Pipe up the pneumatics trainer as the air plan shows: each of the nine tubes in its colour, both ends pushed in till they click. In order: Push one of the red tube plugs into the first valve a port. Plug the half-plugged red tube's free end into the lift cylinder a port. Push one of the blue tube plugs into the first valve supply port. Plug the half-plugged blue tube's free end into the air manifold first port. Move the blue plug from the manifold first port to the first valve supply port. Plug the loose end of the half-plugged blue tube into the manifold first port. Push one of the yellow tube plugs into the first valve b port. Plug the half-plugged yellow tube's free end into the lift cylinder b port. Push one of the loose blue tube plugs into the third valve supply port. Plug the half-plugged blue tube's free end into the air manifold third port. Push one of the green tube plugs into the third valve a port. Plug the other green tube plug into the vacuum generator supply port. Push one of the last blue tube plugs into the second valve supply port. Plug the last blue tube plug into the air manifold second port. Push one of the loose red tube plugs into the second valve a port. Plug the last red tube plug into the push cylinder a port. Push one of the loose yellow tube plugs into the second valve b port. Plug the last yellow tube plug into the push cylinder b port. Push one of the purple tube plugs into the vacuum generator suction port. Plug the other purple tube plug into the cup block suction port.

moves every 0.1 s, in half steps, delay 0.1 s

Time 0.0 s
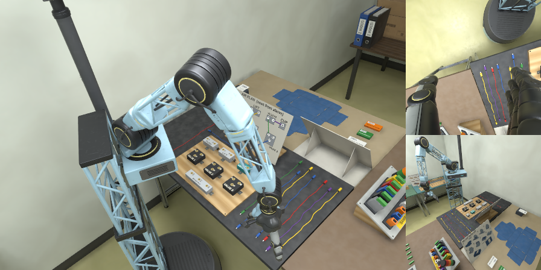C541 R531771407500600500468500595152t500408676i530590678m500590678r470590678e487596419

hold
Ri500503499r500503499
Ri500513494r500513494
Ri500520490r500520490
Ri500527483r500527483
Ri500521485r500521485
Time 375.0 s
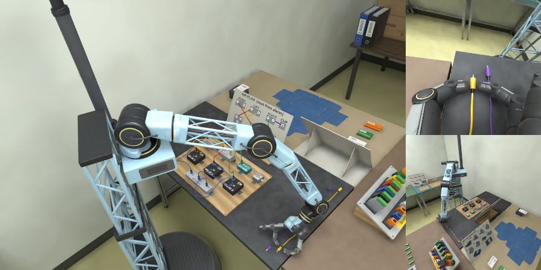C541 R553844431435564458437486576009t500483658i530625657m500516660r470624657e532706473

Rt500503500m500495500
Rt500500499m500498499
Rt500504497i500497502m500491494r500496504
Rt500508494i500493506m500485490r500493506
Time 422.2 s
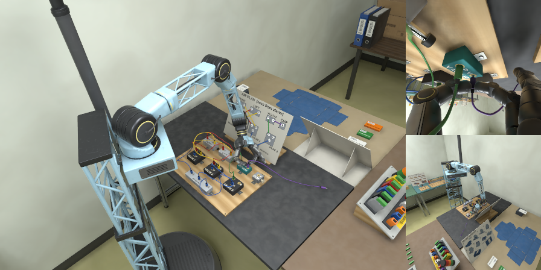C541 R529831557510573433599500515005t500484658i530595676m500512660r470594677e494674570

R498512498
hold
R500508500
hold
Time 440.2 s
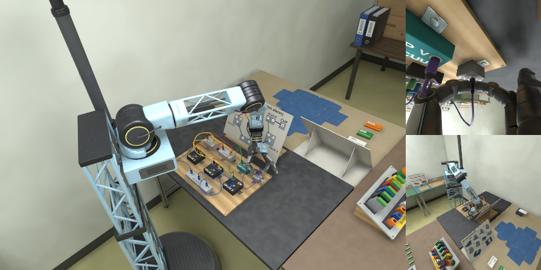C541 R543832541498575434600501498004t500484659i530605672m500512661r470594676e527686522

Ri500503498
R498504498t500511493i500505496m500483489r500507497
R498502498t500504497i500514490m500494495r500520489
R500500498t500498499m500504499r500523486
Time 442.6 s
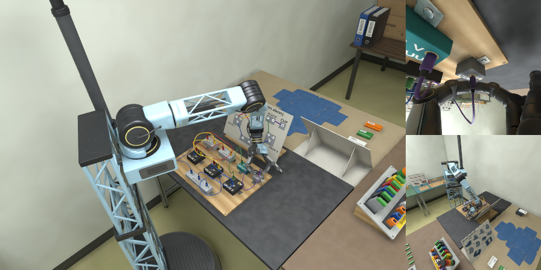C541 R543831538498574433600500497006t500483657i530619662m500513659r470619662e528685521

R500504500i500492506r500492506
R500506500i500492505r500492505
R500510500i500492505r500492505
R500514500i500492505r500492505
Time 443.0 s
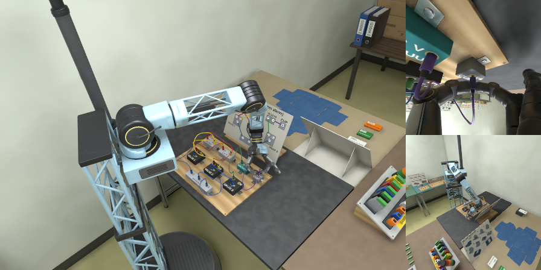C541 R543832538498574433600500497006t500483657i530608670m500513659r470607670e528685521

R500516500i500492505r500492505
R500518500i500492504r500493504
R500514498
Ri500496502
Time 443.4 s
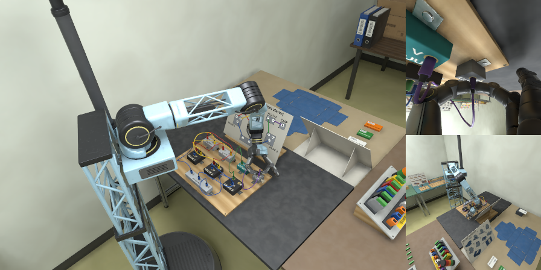C541 R543833539498574433600500497006t500483657i530598675m500513659r470599675e527686521

Ri500496501r500498500
hold
Rm500481489r500499500
Rt500507496i500507497m500488493r500506497
R502508498t500494500i500519490m500505499r500518490
Rt500483501i500524486m500518501r500521487
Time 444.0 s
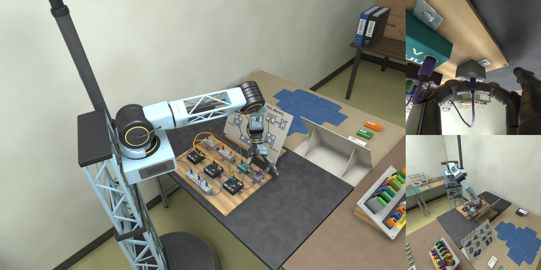C541 R543833539499575433600500497006t500483657i530596675m500513659r470598675e527686521

R500504500t500482502i500519487m500521502r500516489
Rt500482502i500514489r500512490
R498496500t500487502m500507501
R500492500t500491501m500502500r500505496
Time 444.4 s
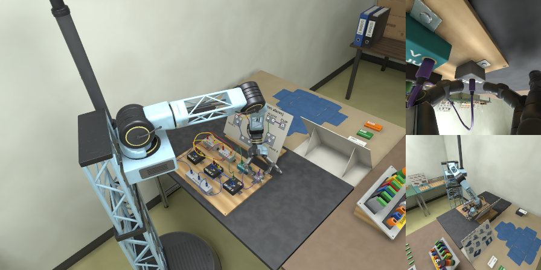C541 R543833539498575433600500497044t500464658i530622659m500532660r470621660e527687521

R500484500502500500500
R500464502506500501500t500498499
R501446504512502502500t500503499
R503426507526504503500t500506499
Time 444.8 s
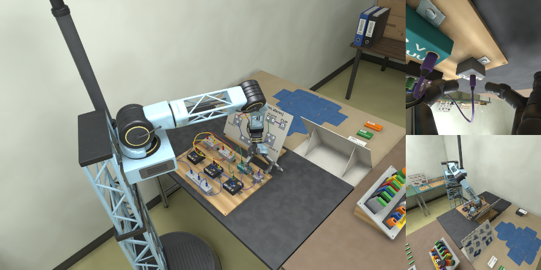C541 R543828539498576435600500498051t500458659i530625657m500533660r470625657e529679518

R503418507542504506500
R503422507555504511500e519370383
R501440504563504512500t500502500e506378393
R504452503567506513500e499394390
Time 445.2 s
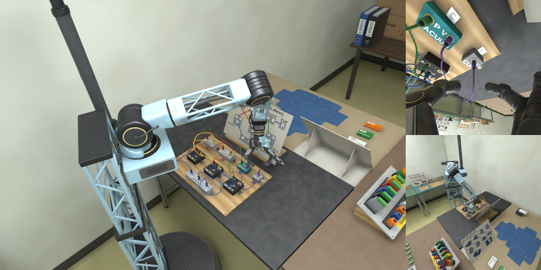C541 R543815541494590457600505497046t500463658i530625657m500533660r470625657e533661502

R503458496565508511500e495414377
R510450480556516497500e485412389
R511440463544526482500e473400421
R509436455535526478500e462392452
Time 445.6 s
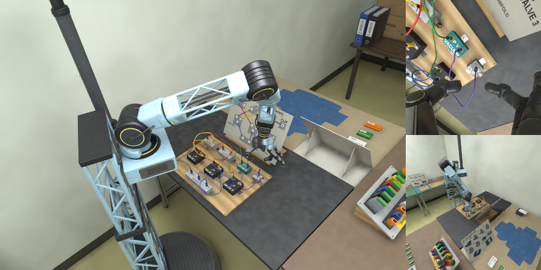C541 R544806541490599498599510495045t500464658i530625657m500533660r470625657e531640482

R506440450526518483500e460400476
R507448444521512484500
R506454436521506484500
R506456428525498485500e463434513
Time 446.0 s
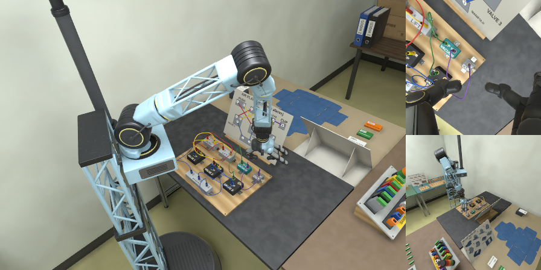C541 R546793531505598518598498481045t500464658i530625657m500533660r470625657e523619478

R507458420527490485500e477458461
R511472412525482487500e492484425
R510484416521472488500
R507496424512466492500e502508437
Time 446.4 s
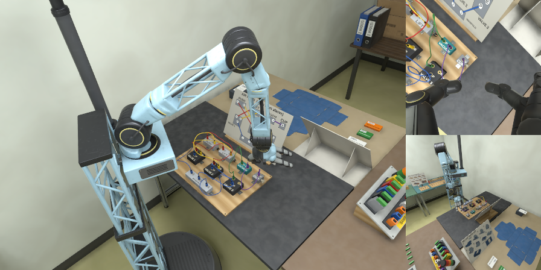C541 R548785515514592536599490487045t500465658i530625657m500533660r470625657e517609476

R503500421505464495500e503508484
R502500417495470503500e501500525
R501500413481486515500e500494565
R500500416471504523500e497494599
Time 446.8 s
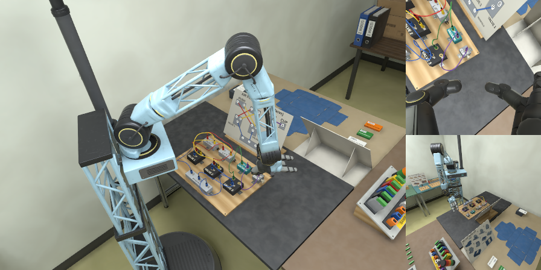C541 R549784497506591542599488512045t500465658i530625657m500533660r470625657e517609473

R499498433467518524500
R498498447467528524500
R501498453465534522500
R501500455466536520500
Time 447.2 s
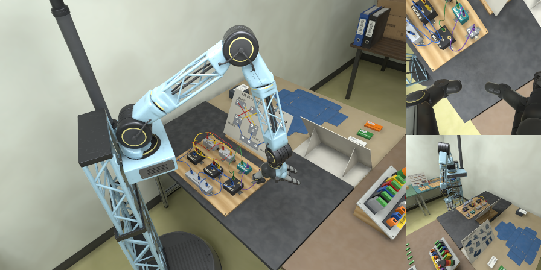C541 R548783484496597525600504501045t500465658i530625657m500533660r470625657e516609489

R502500460471532515500e495526591
R503500464476526510500e498526565
R502500468484518507500
R502500478491510504500
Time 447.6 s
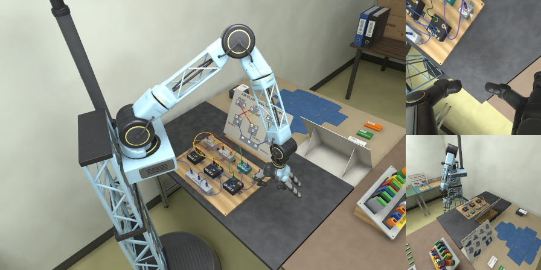C541 R548783474488599508596513477045t500465658i530625657m500533660r470625657e516614507

hold
hold
hold
hold
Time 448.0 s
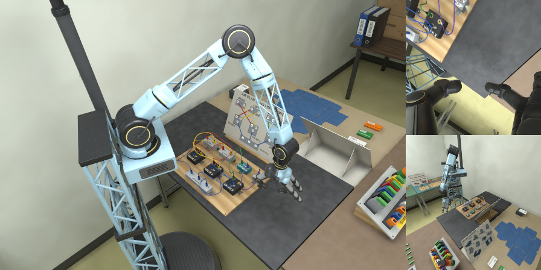C541 R548783471486599504595514472045t500465658i530625657m500533660r470625657e516616510

hold
hold
hold
hold
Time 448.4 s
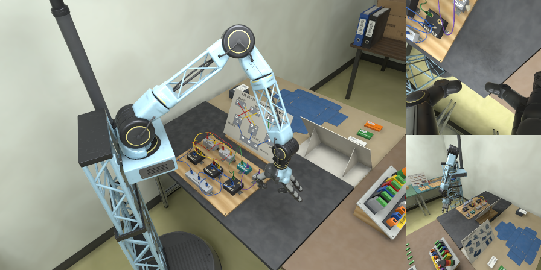C541 R548783471486599504595514472045t500465658i530625657m500533660r470625657e516616510

hold
hold
hold
hold
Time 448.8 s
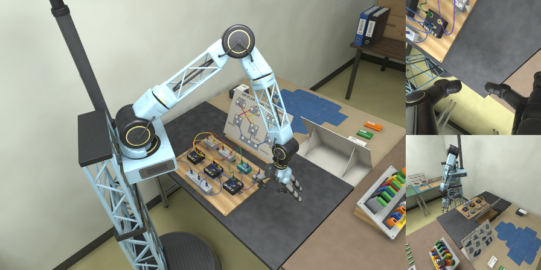C541 R548783471486599504595514472045t500465658i530625657m500533660r470625657e516616510

done
